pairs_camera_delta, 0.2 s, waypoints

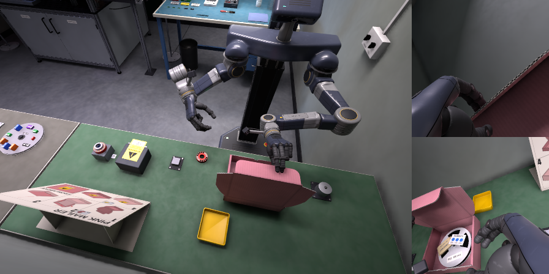R 19 -64 796, 82 49 28, -40 86 -31, 39, tips 15 19 124, 24 74 125, 6 74 125, -10 40 66, -21 39 60. L 251 113 666, 1 96 -26, 6 26 96, 28, tips 15 -29 124, 22 -72 126, 8 -71 126, -10 -41 58, -22 -40 53. Base. Camera 1699, 1 -59 -81

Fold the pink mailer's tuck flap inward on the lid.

R: position x=-1 y=+1 z=+0 rotation rx=-0.4 ry=-0.7 rz=+0.2 grip=+1 thumb thumb_x=+0 thumb_y=+0 thumb_z=+0 index index_x=+0 index_y=+0 index_z=+0 middle middle_x=+0 middle_y=+0 middle_z=-1 ring ring_x=+0 ring_y=+0 ring_z=+1 little little_x=+1 little_y=+0 little_z=-1 | L: position x=+0 y=+13 z=+9 rotation rx=+1.0 ry=+0.2 rz=-0.6 grip=+15 thumb thumb_x=+0 thumb_y=+8 thumb_z=+0 index index_x=+1 index_y=-9 index_z=-2 middle middle_x=-2 middle_y=-6 middle_z=-2 ring ring_x=+0 ring_y=+0 ring_z=+4 little little_x=+0 little_y=+0 little_z=+3 | base forward=+0 left=+1 turn_left=+0.0
